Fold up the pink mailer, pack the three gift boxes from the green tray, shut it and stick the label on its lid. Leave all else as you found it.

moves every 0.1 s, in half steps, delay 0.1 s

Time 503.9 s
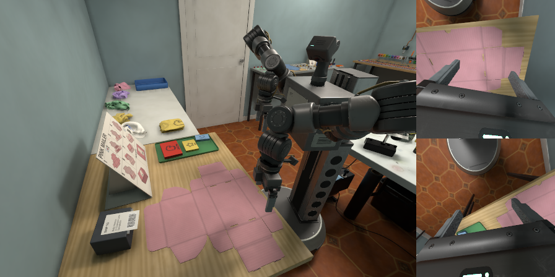C531 R567609466500600500503500400110e562515526 L549627367500600500503500400110e599533341

hold
R500498500 L500498500
R500492500e500492500 L500492500e500492500
R500482500e500482500 L500482500e500482500
R500472500e500472500 L502472501e500472500
R502466501e500466500 L502466501e500466500
R502460501e500460500 L500458500e500460500
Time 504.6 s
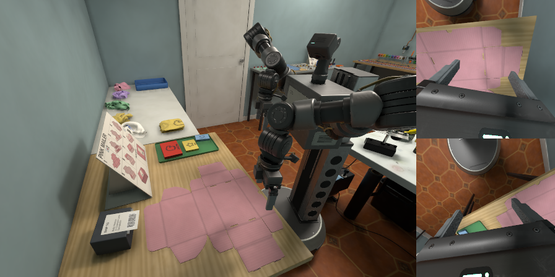C531 R567605466500600500503500400110e562511526 L549624367500600500503500400110e599529341

R500452500e502456501 L500450500e502454501
R500446500e505452504 L500446500e503452503
R502452501e503454503 L500452500e502454501
R502454501e502456501 L500456500e500456500
R499458502e500458500 L500458500e500458500
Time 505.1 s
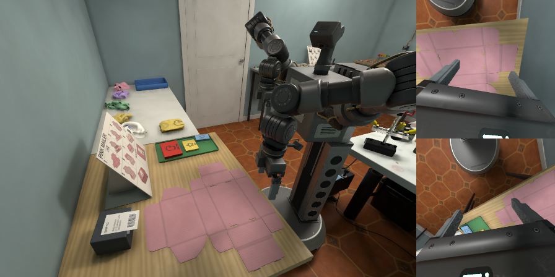C531 R567593466500600500503500400110e563500526 L549611367500600500503500400110e600518341

R497460500e498458499 L500460500e498458499
R500456500e500456500 L500456500e500456500
R502456501e500458500 L502456501e500458500
R500458500e500458500 L502458501e500458500
R500460500e498460499 L500458503e500458500
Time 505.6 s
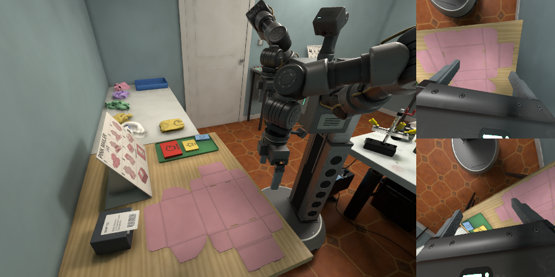C531 R567581466500600500503500400110e563488526 L549600367500600500503500400110e600506341

R500458500e500458500 L499458502e500458500
R500458500e500458500 L498458499e500458500
R500460500e498460499 L500460500e498460499
R500458500e500458500 L500456500e500458500
R502458501e500458500 L502458501e500458500
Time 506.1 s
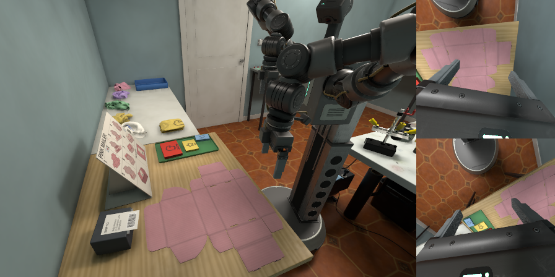C531 R567570466500600500503500400110e562477526 L549589367500600500503500400110e600495341

R502458501e500458500 L500460500e500458500
R500458500e500458500 L500458500e500458500
R500458500e500458500 L500458500e500458500
R500458500e500458500 L500458500e500458500
R502458501e500458500 L502458501e500458500
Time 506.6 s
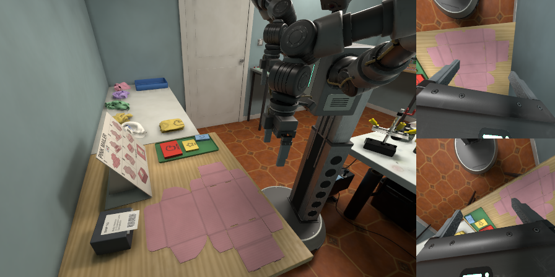C531 R567559466500600500503500400110e562466526 L549578367500600500503500400110e600484341

R500458500e500458500 L502458501e500458500
R499458502e500458500 L500456500e500458500
R499460502e498460499 L500460500e498460499
R500458500e500458500 L499458502e500458500
R502458501e500458500 L499458502e500458500
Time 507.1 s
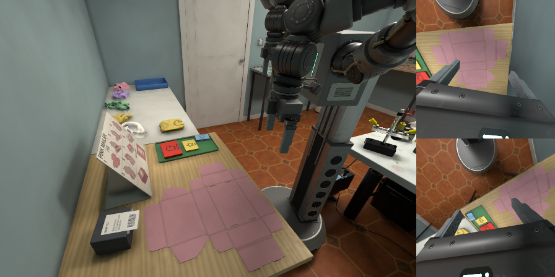C531 R567548466500600500503500400110e562455526 L549567367500600500503500400110e600473341

R502458501e500458500 L500456500e500458500
R500460500e498458499 L502460501e498458499
R500464500e495460496 L502466501e497460497
R500472500e495468496 L500474500e496468499
R500484500e497480497 L500482500e498480499
